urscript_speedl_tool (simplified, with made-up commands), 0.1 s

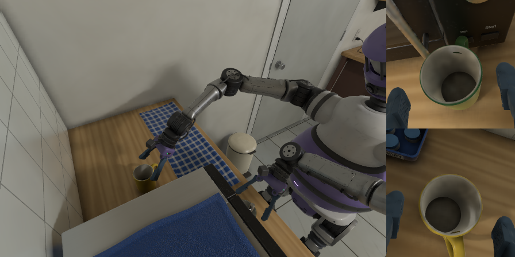R -159 630 465, -57 74 -35, -53 0 85, 99. L 205 633 322, -60 67 -44, -59 0 81, 97. Camera 744, 1 68 73, 100 -2 0

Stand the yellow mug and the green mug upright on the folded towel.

right: speedl(in_tool([-0.017, 0.005, 0.121, 0.00, 0.00, 0.00]), a=5)
right: rq_move(2)
left: speedl(in_tool([-0.020, 0.000, 0.123, 0.00, 0.00, 0.00]), a=5)
left: rq_move(6)
